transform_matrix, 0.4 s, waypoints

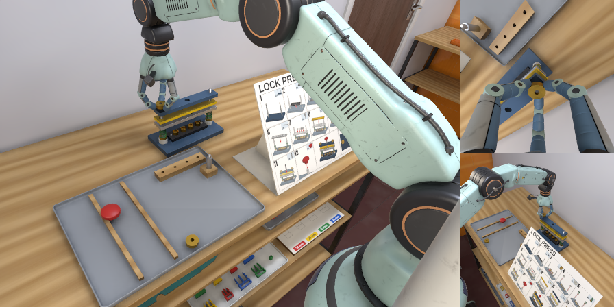R 655 89 150, 1 0 -100, 95 33 1, 23, tips 0 -20 146, 15 11 146, -16 13 146. Base. Camera -29 428 612, 57 -52 -64, -61 -79 9
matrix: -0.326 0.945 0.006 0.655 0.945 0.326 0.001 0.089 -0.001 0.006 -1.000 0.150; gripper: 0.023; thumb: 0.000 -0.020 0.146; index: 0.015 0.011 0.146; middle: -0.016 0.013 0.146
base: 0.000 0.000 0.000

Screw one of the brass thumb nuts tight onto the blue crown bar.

matrix: 0.531 0.847 0.004 0.652 0.847 -0.531 0.002 0.089 0.004 0.003 -1.000 0.151; gripper: 0.008; thumb: 0.000 -0.015 0.143; index: 0.006 0.005 0.142; middle: -0.008 0.002 0.141
